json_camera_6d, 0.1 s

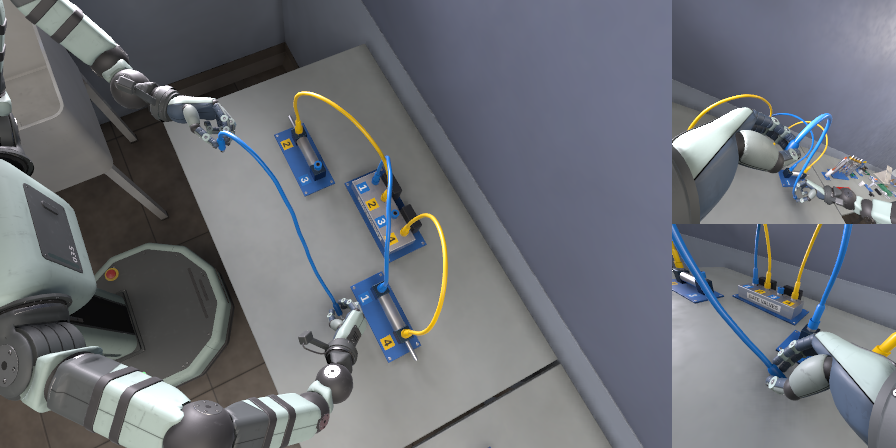R 4 191 972, -38 -24 89, 82 -54 20, 15, tips 13 26 104, 20 53 105, 5 54 105, -8 34 56. L -207 -149 771, 49 84 -22, -87 46 -18, 8, tips 14 -30 104, 19 -51 105, 5 -50 105, -8 -36 47. Base. Camera 1009, 5 -31 -95
{"right": {"position": [0.004, 0.191, 0.972], "rotation": [-0.434, -0.809, -0.397, 0.818, -0.539, 0.204], "gripper": 0.015, "thumb": [0.013, 0.026, 0.104], "index": [0.020, 0.053, 0.105], "middle": [0.005, 0.054, 0.105], "ring": [-0.008, 0.034, 0.056]}, "left": {"position": [-0.207, -0.149, 0.771], "rotation": [0.056, -0.278, -0.959, -0.868, 0.461, -0.184], "gripper": 0.008, "thumb": [0.014, -0.030, 0.104], "index": [0.019, -0.051, 0.105], "middle": [0.005, -0.050, 0.105], "ring": [-0.008, -0.036, 0.047]}, "base": [0.000, 0.000, 0.000]}

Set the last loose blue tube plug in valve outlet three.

{"right": {"position": [0.004, 0.191, 0.972], "rotation": [-0.434, -0.809, -0.397, 0.818, -0.539, 0.204], "gripper": 0.012, "thumb": [0.013, 0.028, 0.105], "index": [0.020, 0.049, 0.105], "middle": [0.005, 0.051, 0.106], "ring": [-0.008, 0.033, 0.056]}, "left": {"position": [-0.207, -0.149, 0.771], "rotation": [0.055, -0.278, -0.959, -0.868, 0.461, -0.184], "gripper": 0.000, "thumb": [0.015, -0.048, 0.097], "index": [0.018, -0.041, 0.102], "middle": [0.005, -0.040, 0.100], "ring": [-0.008, -0.035, 0.048]}, "base": [0.000, 0.000, 0.000]}
